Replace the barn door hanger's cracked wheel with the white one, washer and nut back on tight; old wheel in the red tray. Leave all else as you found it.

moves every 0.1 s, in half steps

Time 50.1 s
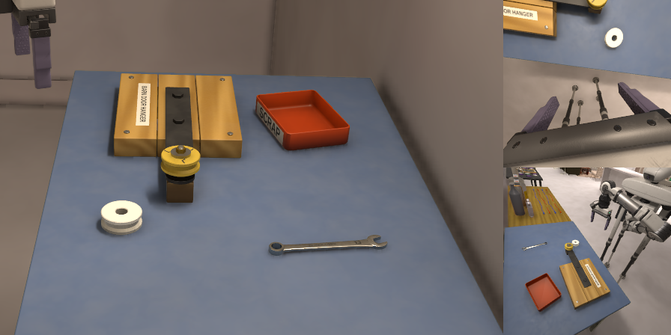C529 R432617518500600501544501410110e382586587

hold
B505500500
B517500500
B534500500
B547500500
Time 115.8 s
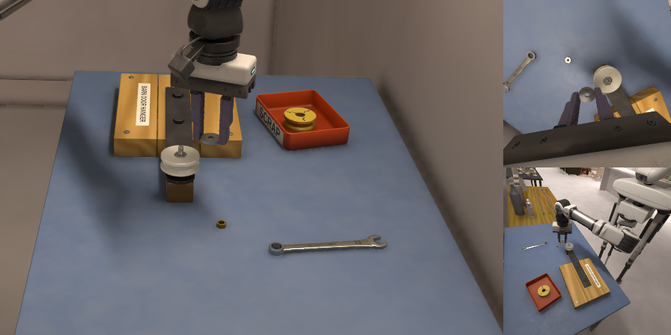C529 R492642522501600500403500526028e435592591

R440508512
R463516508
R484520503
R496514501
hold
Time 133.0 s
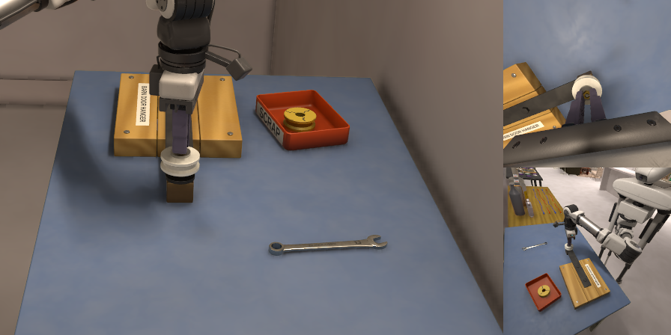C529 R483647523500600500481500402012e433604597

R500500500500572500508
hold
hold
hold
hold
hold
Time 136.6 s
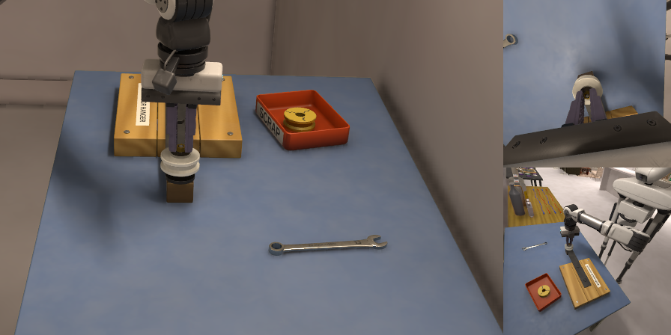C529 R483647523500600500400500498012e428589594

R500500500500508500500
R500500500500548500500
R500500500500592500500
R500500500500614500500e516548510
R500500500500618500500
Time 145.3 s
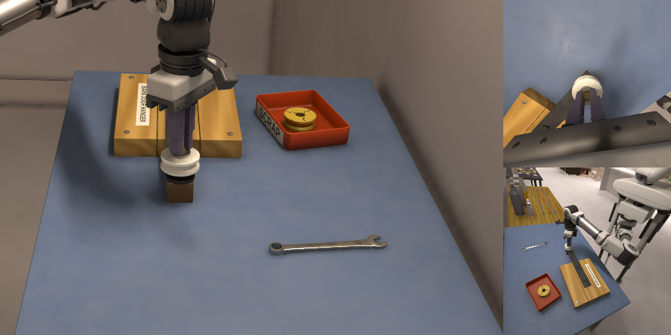C529 R483648523500600500451500413018e434607597

hold
hold
R500498500500492500500
R500498500500452500500
R500500500500408500500
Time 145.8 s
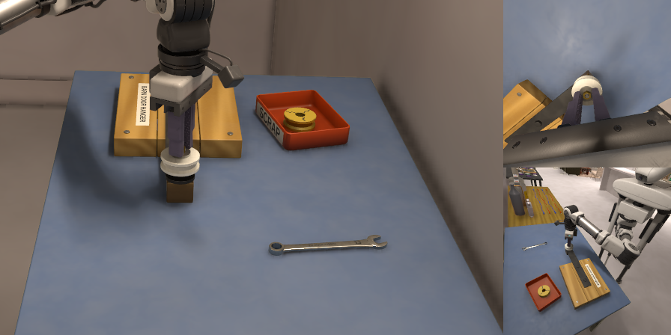C529 R483648523500600500473500404020e434606597

R500500500500386500500
R500500500499382502500
R500498500500380500500
R502498501500380500500
R500500500498380499500e481452495
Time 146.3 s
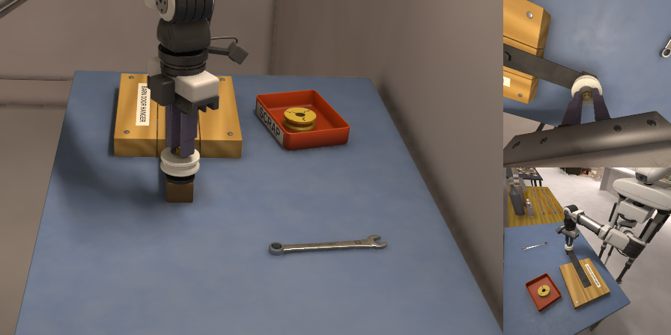C529 R484648523500600501573500431020e431596596

R500500500498380499500e489480500
R500500500500382500500e496490499
R500500500500382500500e504508501
R500498500498380499500
R500500500498380499500e500502500
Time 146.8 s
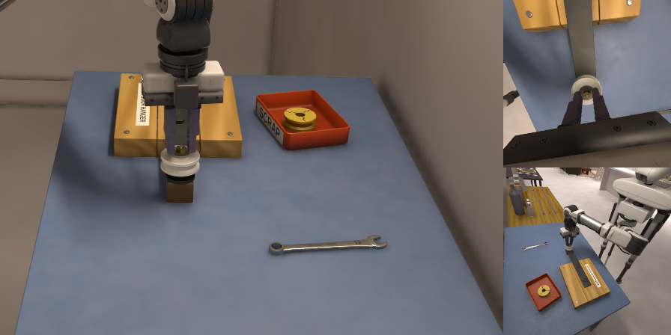C529 R484648523500600500594500533020e429593595

R500500500500382500500e500500500
R501502498500382500500e502504501
R500500500500380500500e500498500
R500500500498380499500e502506501
R500500500498380499500e500502500
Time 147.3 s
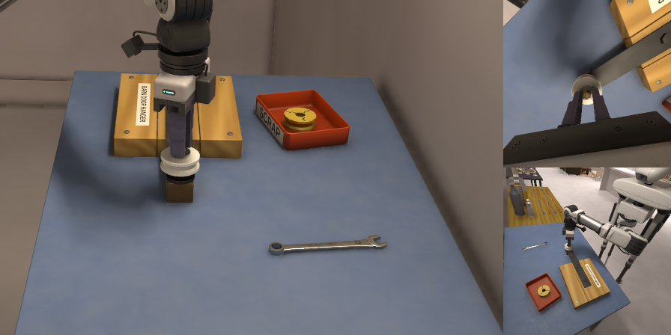C529 R484648523500600500514500599020e430593595

R500500500500382500500e499502502
R500500500500382500500e500498500
R500500500500380500500e498494499
R500500500498380499500e498498499
R500500500498380499500e498498499
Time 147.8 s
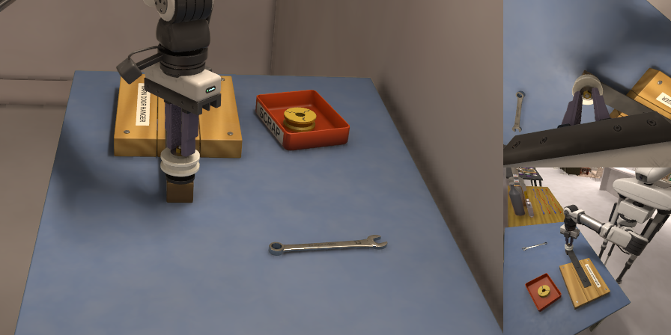C529 R483648523501600500419500558020e429593595

R500500500499382502500e502504501
R500500500499390502480
R500500500500430500500
R500498500500472500500
R500500500e502504501
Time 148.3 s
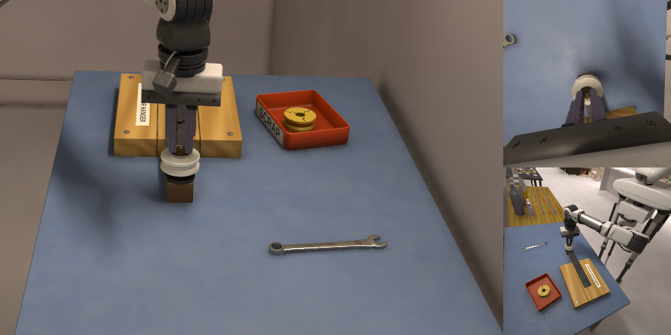C529 R483648523500600500400500498012e429590595

Re504508501
hold
R500500500500508500500
R500500500500546500500
R500500500500588500500
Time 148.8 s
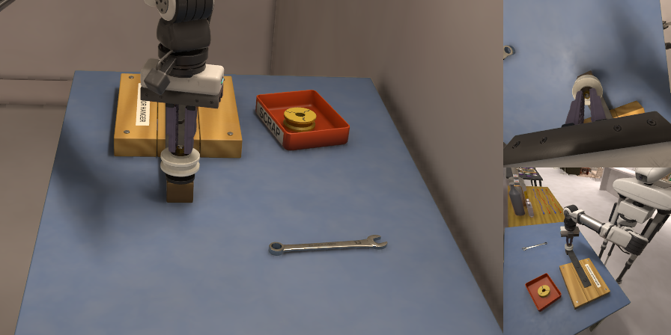C529 R483648523500600500402500520012e429592595

R500500500500610500500
R500500500500614500500
R500500500500614500500e516542504
R500500500500612500500
R500502500501612498500
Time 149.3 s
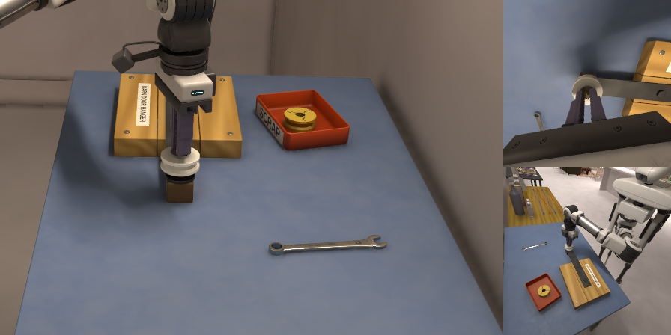C529 R484648523500600500467500594012e433603597

R500500500501614498500e500502500
R500502500500614500500
R500502500500614500500e501498498
R500502500500614500500e497496501
R500502500501614498500e497498501
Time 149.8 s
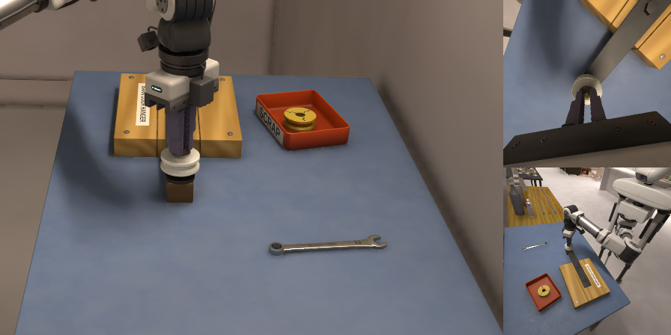C529 R484648523500600500565500576012e433604597

R500502500501614498500e495494502
R500502500500614500500
R500502500500614500500e500500500
R500502500501614498500e498496499
R500502500501612498500
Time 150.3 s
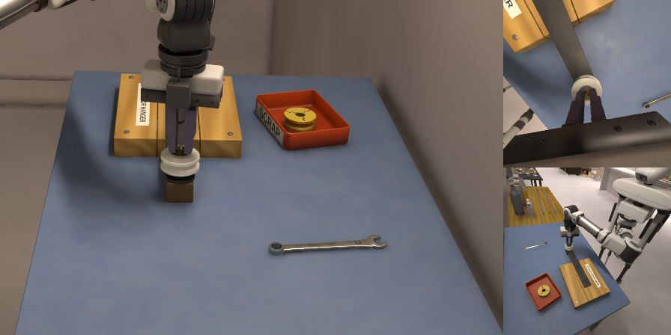C529 R483648523500600500598500482012e433603597

R500502500501612498500e501498498
R500502500500614500500e501496498
R500502500501610498500
R500502500501590498500e498496499
R500500500500568500500e496486499
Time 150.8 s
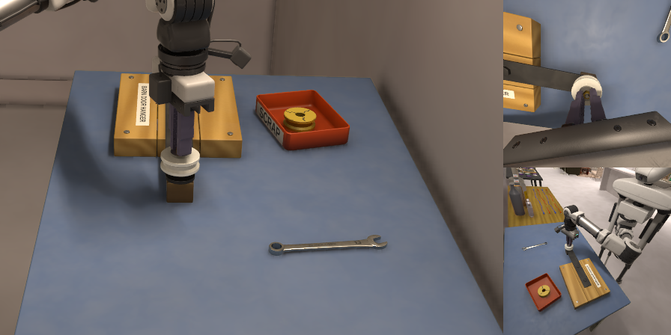C529 R483648523500600500546500411012e433604597

R500502500500556500500
R500502500500554500500
R500502500500556500500
R500500500500556500500e498494499
R500500500503558499500e494478498
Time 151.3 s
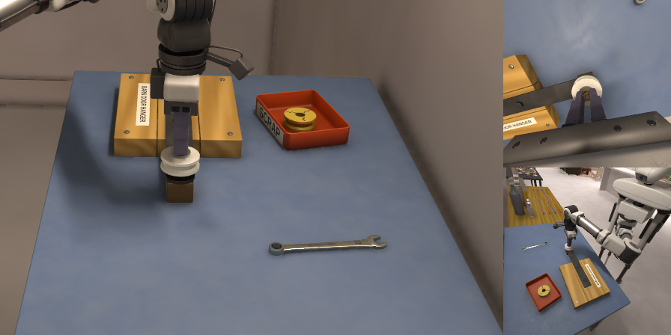C529 R484648523500600500499500400012e433604597

R500500500503554499500
R500500500500536500500
hold
R500500500500506500500
hold
R500500500500504500511
hold
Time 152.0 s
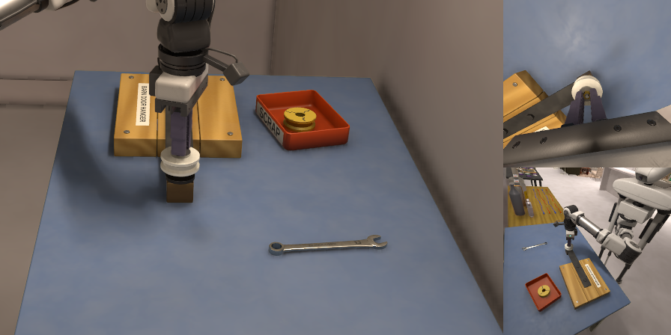C529 R484648523500600500479500402013e433604597

hold
hold
hold
hold
R500498500
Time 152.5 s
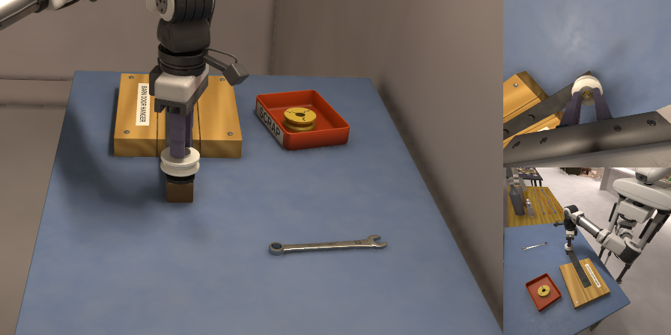C529 R483648523500600500478500402024e433604597

R500488500
R500470500500500500540
R500442500500500500540
R500416500500500500540
R498404499500500500538
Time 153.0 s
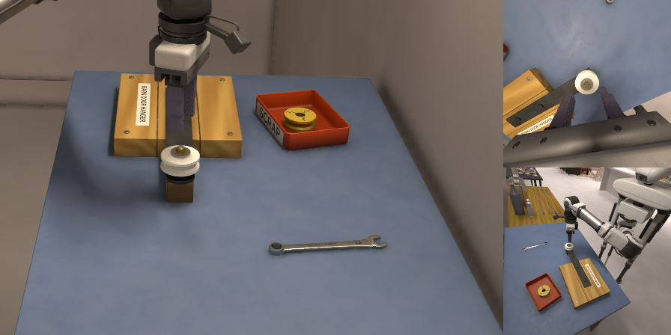C529 R484634523500600500478500402054e433598595

R498408499e495450483
R500430500
R500456500
R500480500
hold
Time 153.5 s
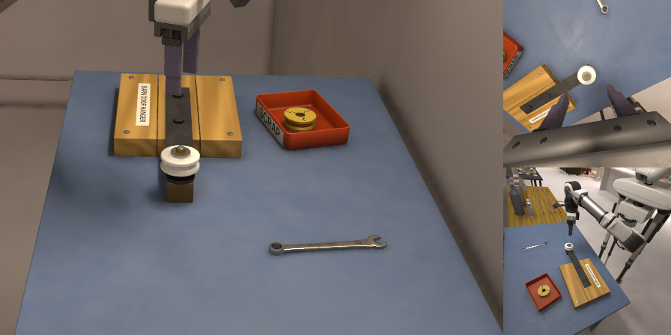C529 R483621523500600500478500402070e432590592

hold
hold
hold
hold
hold
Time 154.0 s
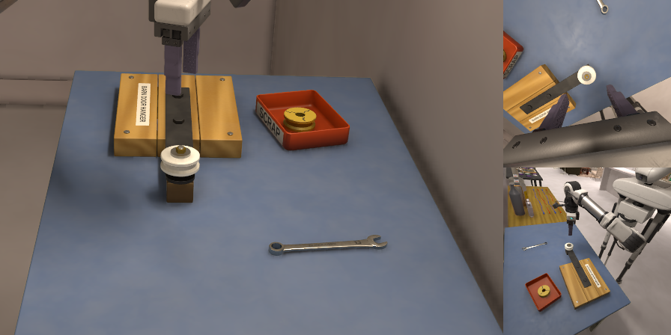C529 R483621523500600500478500402070e432590592

hold
hold
hold
hold
hold
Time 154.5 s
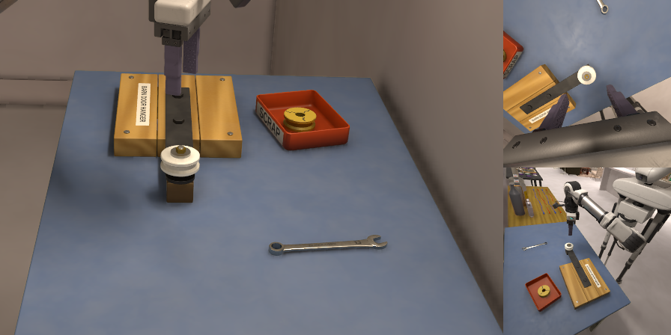C529 R483621523500600500478500402070e432590592

done
